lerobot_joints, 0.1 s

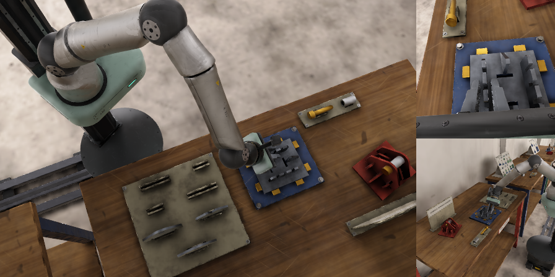R joints -31 51 -32 97 -87 -51 -121, 648 213 37, 31 58 -75, 88 -47 0, 18. Torso joints 530. Camera 693 -165 1045, -21 27 -94, 77 63 0
{"j1.pos": -31.4, "j2.pos": 50.8, "j3.pos": -31.7, "j4.pos": 97.3, "j5.pos": -86.6, "j6.pos": -51.5, "j7.pos": -120.9, "grip.pos": 16, "t1.pos": 530.2}

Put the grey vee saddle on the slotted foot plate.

{"j1.pos": -31.4, "j2.pos": 50.2, "j3.pos": -31.9, "j4.pos": 97.6, "j5.pos": -87.0, "j6.pos": -51.7, "j7.pos": -120.7, "grip.pos": 16, "t1.pos": 530.3}
